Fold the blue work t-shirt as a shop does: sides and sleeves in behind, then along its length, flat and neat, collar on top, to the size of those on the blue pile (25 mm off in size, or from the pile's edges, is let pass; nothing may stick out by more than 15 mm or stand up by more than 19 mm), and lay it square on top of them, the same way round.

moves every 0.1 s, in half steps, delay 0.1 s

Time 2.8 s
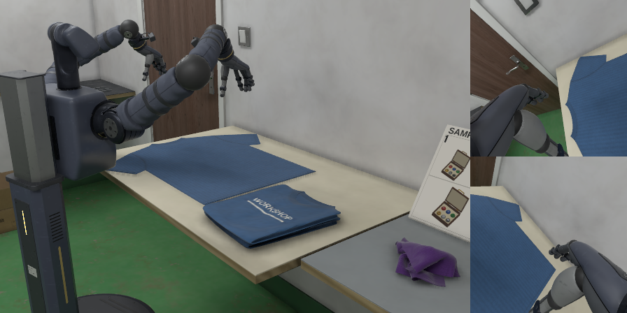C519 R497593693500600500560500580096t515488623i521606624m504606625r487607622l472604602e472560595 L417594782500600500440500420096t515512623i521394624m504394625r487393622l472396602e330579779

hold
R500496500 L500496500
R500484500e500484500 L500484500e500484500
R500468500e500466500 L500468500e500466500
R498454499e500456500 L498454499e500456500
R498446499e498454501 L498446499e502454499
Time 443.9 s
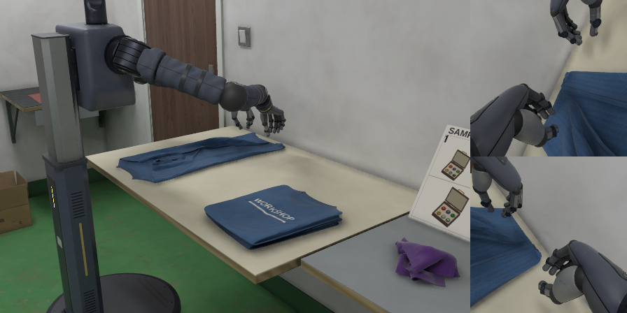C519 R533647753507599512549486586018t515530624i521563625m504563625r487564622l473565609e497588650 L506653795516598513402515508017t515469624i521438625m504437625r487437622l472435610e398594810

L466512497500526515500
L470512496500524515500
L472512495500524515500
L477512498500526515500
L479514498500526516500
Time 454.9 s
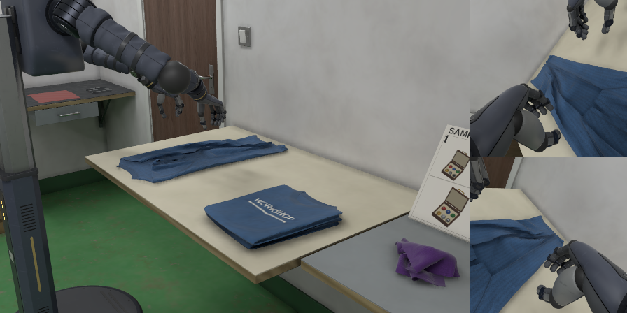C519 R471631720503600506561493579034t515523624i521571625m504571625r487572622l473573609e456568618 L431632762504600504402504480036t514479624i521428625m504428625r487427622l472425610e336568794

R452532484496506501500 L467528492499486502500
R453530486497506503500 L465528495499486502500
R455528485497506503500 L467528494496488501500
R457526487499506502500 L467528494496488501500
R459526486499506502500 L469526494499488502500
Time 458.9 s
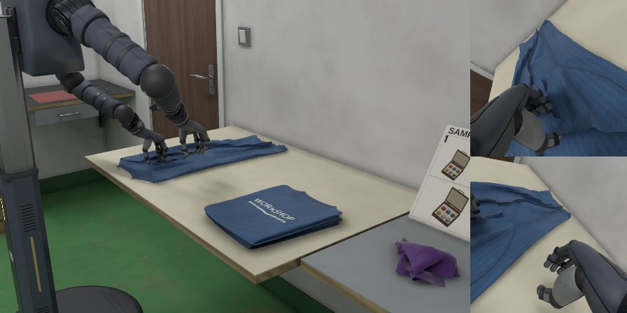C519 R460646689500600500564500577034t515523624i521571625m504571625r487572622l473573609e448565595 L420667729501600500418501443042t515482624i521425625m504425625r487424622l472423610e338596763

hold
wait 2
L498502501t500495500i500504500m500504500r500505500l500503500
L499504502e505496503
Lt500495500i500504500m500504500r500505500l500504500
L500502500t500496500i500504500m500504500r500505500l500504500
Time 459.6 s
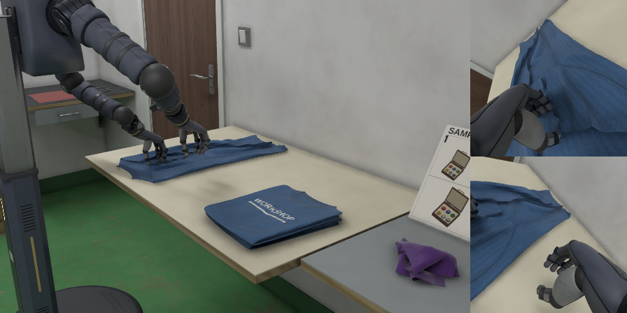C519 R460646688500600500564500577034t515523624i521571625m504571625r487572622l473573609e448565595 L420668730502600500419502442035t515478624i521428625m504428625r487428622l472425610e338595763

Lt500496500i500504500m500504500r500505500l500504500
Lt500496500i500504500m500504500r500505500l500504500
R500500500 Lt500496500i500504500m500504500r500505500l500505500
L498500499t500496500i500504500m500504500r500505500l500506500
Lt500496500i500504500m500504500r500505500l500506500
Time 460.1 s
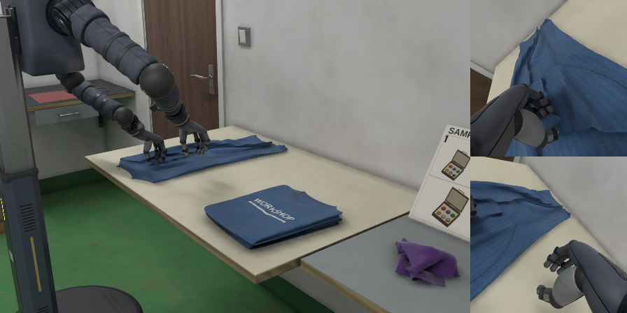C519 R460646688500600500564500577034t515523624i521571625m504571625r487572622l473573609e448565595 L420668730502600500419502442024t515472624i521434625m504433625r487435622l472432610e338595763

L498500499t500496500i500505500m500504500r500505500l501506500
Lt499496500i500505500m500504500r500505500l501506500
L498500499t499496500i500505500m500504500r500505500l500506500
Lt500496500i500505500m500505500r500505500l500506500
L498500499t500495500i500505500m500505500r500505500l500506499
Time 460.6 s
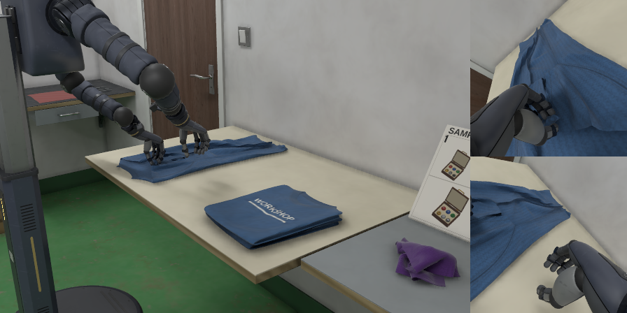C519 R460646688500600500564500577034t515523624i521571625m504571625r487572622l473573609e448565595 L420668729502600500419502442012t515467624i521441625m504439625r487443622l472441610e338595763

Lt500495500i500505500m500505500r500506500l500506499
Lt500495500i500505500m500505500r500506500l500506500
Lt500495500i500506500m500505500r500506500l500505500
Lt500494500i500506500m500506500
Lt500492499i500507498m500506499
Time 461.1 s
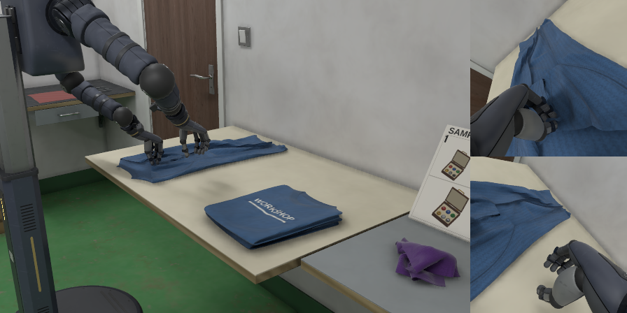C519 R460646688500600500564500577034t515523624i521571625m504571625r487572622l473573609e448565595 L419668729502600500419502442002t515463625i521446626m504445626r487451622l472450609e338595763

Lt500493499m500507499
Lt501492497i499505498m500503498
Lt501484495i498508497m501505497
Lt502477491i498512495m501506496
Lt503475491i499514495m501507497
Li499514495
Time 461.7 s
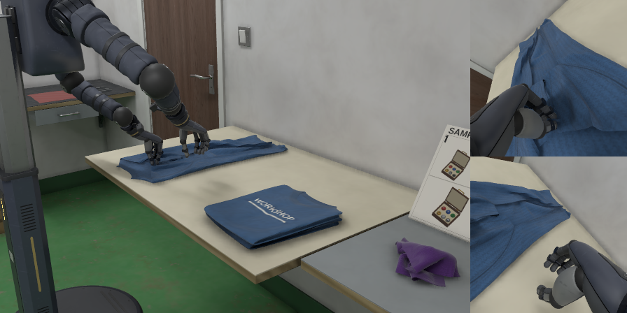C519 R460646688500600500564500577034t515523624i521571625m504571625r487572622l473573609e448565595 L419668729502600500419502442000t514462626i522448626m504447626r487453622l472451609e338595763

hold
Lm500508497
L498496501
L498490501t503475490m500508496
L499484502
L497480505
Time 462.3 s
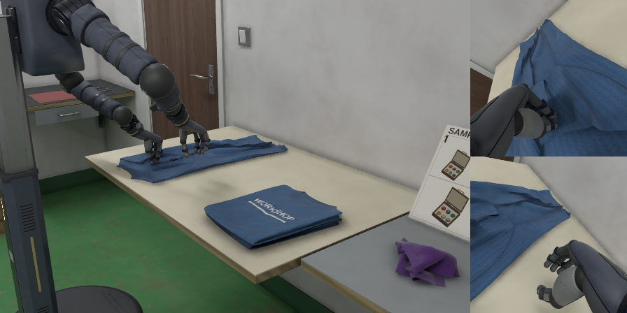C519 R460646688500600500564500577034t515523624i521571625m504571625r487572622l473573609e448565595 L419667729502600500419501442000t514462626i522449626m503448626r487453622l472451609e337595764

L497480505
L499482502
L499480502
L499480502
L499480502
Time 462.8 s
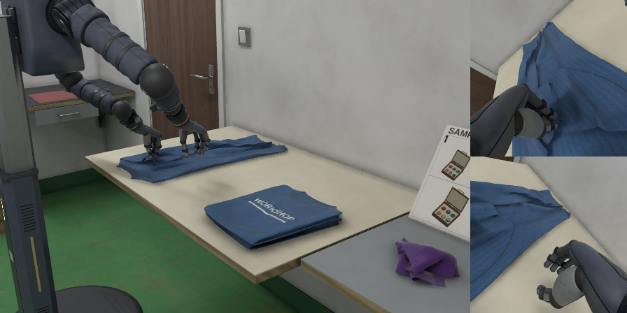C519 R460646688500600500564500577034t515523624i521571625m504571625r487572622l473573609e448565595 L419661730502600500419502442000t515462626i522449626m503449626r487453622l472451609e336594766

L497482505
L499484502
hold
hold
hold
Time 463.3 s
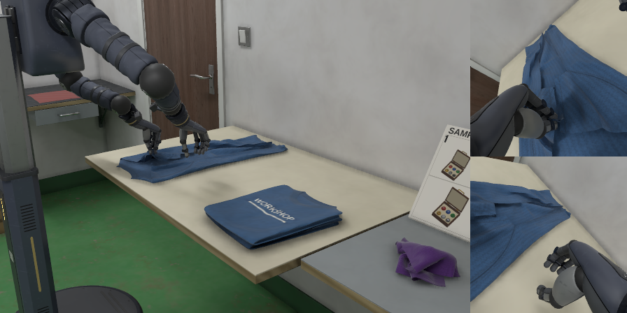C519 R460646688500600500564500577034t515523624i521571625m504571625r487572622l473573609e448565595 L418658731502600500419502442000t515462626i522449626m503449626r487453622l472451609e335594767

hold
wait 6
R489500507 L498490515502502501500e500490516
R481502515 L497480528502504501500e496482530
R479502520500498500500 L497478534500504500500
R479502520 L496478532500504500500
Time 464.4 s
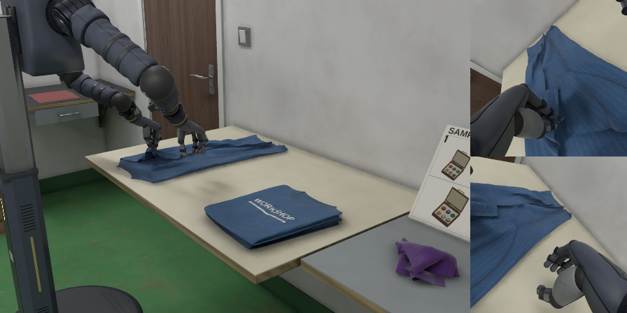C519 R457646691500600500563500577034t515523624i521571625m504571625r487572622l473573609e448567597 L418654735501600501417502444000t515462626i522449626m503449626r487453622l472451609e335591772

R478502518e502512516 L496480532500504500500
R477502521e503512518 L498482530500504500500
R477502523 L498482530500504500500
R477504521 L496482530500504500500
R477504521 L497484528500506500500
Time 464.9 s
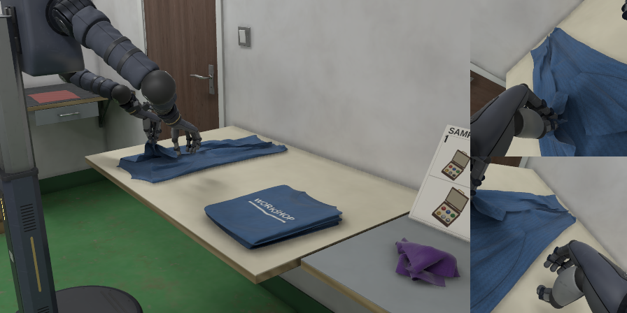C519 R451647697500600500563500578034t515523624i521571625m504571625r487572622l473573609e447572602 L417649744501600501415502447000t515462626i522449626m503449626r487453622l472451609e331586779

R477502523500498500500 L497486528
R478504525 L497488528500504500500
R476506525500498500500 L497488528500506500500
R475506523500498500500 L497488528500506500500
R474504526500498500500 L497490528500504500500
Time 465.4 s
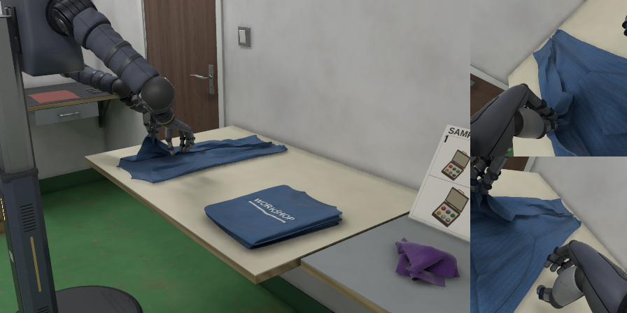C519 R444648703500600500562500579034t515523624i521571625m504571625r487572622l473573609e445577608 L416646751501600501412502452000t515462626i522449626m503449626r487453622l472451609e328581784

R474506526500498500500 L497490528500504500500e493478521
R476506525500498500500 L497490526500506500500
R474506528 L497490526500506500500
R473506530500498500500e494516531 L496492524500506500500
R473508530e496514530 L496492524500504500500
